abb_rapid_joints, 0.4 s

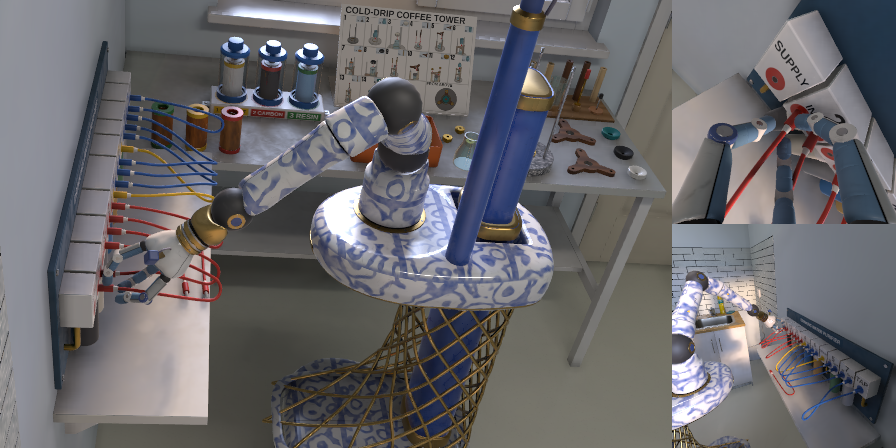R joints -72 45 -44 103 40 0 73, 607 321 187, 75 10 -66, 33 -92 23, 24, tips 0 -20 147, 20 11 148, -15 9 146. Torso joints 562. Base. Camera 508 1518 1253, -17 -79 -59, -98 11 14
MoveAbsJ [-72.0,44.8,-44.4,103.3,40.4,0.4,72.7], vmax, fine, tool0;
g_MoveTo 24.2;
Set_thumb [0.0,-19.7,146.5];
Set_index [19.7,11.3,147.7];
Set_middle [-15.5,9.0,145.9];
Set_torso [562.0];
Set_base [0.0,0.0,0.0];

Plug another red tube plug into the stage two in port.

MoveAbsJ [-72.2,44.6,-44.5,103.4,40.3,0.9,72.6], vmax, fine, tool0;
g_MoveTo 22.7;
Set_thumb [0.0,-19.7,146.8];
Set_index [12.5,7.4,145.8];
Set_middle [-20.3,13.0,146.9];
